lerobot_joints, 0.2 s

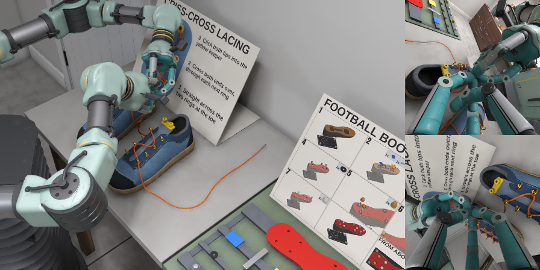R joints 101 20 -83 104 -120 68 44, 534 101 196, 39 60 -69, -73 -26 -63, 0, tips 0 -9 147, 6 3 145, -6 4 146. L joints 90 41 -83 70 -55 95 -120, 543 120 188, -23 -90 -38, -29 -31 90, 9, tips 0 -27 100, 6 -1 144, -3 -1 144. Torso joints 204. Base. Camera 543 -878 1000, 9 71 -70, 99 -13 0
{"right_j1.pos": 100.9, "right_j2.pos": 20.2, "right_j3.pos": -83.2, "right_j4.pos": 104.5, "right_j5.pos": -120.3, "right_j6.pos": 67.6, "right_j7.pos": 43.8, "right_grip.pos": 0, "right_thumb_x.pos": 0.0, "right_thumb_y.pos": -8.8, "right_thumb_z.pos": 146.6, "right_index_x.pos": 5.5, "right_index_y.pos": 3.4, "right_index_z.pos": 145.4, "right_middle_x.pos": -5.7, "right_middle_y.pos": 3.7, "right_middle_z.pos": 145.9, "left_j1.pos": 90.0, "left_j2.pos": 41.3, "left_j3.pos": -83.4, "left_j4.pos": 69.7, "left_j5.pos": -55.3, "left_j6.pos": 95.1, "left_j7.pos": -119.7, "left_grip.pos": 6, "left_thumb_x.pos": 0.0, "left_thumb_y.pos": -27.5, "left_thumb_z.pos": 100.5, "left_index_x.pos": 6.0, "left_index_y.pos": -1.1, "left_index_z.pos": 143.7, "left_middle_x.pos": -3.5, "left_middle_y.pos": -1.2, "left_middle_z.pos": 143.7, "t1.pos": 204.4, "forward.pos": 0.0, "left.pos": 0.0, "turn_left.pos": 0.0}

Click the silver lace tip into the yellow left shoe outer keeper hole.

{"right_j1.pos": 100.8, "right_j2.pos": 20.1, "right_j3.pos": -83.4, "right_j4.pos": 104.4, "right_j5.pos": -120.3, "right_j6.pos": 67.6, "right_j7.pos": 43.7, "right_grip.pos": 3, "right_thumb_x.pos": 0.0, "right_thumb_y.pos": 9.4, "right_thumb_z.pos": 135.6, "right_index_x.pos": -9.3, "right_index_y.pos": -3.7, "right_index_z.pos": 135.7, "right_middle_x.pos": 9.7, "right_middle_y.pos": -3.6, "right_middle_z.pos": 136.1, "left_j1.pos": 90.0, "left_j2.pos": 41.3, "left_j3.pos": -83.4, "left_j4.pos": 69.7, "left_j5.pos": -55.2, "left_j6.pos": 95.1, "left_j7.pos": -119.7, "left_grip.pos": 6, "left_thumb_x.pos": 0.0, "left_thumb_y.pos": -27.5, "left_thumb_z.pos": 100.4, "left_index_x.pos": 3.4, "left_index_y.pos": -1.0, "left_index_z.pos": 139.6, "left_middle_x.pos": -1.8, "left_middle_y.pos": -1.9, "left_middle_z.pos": 140.6, "t1.pos": 204.4, "forward.pos": -0.1, "left.pos": 0.0, "turn_left.pos": 0.0}
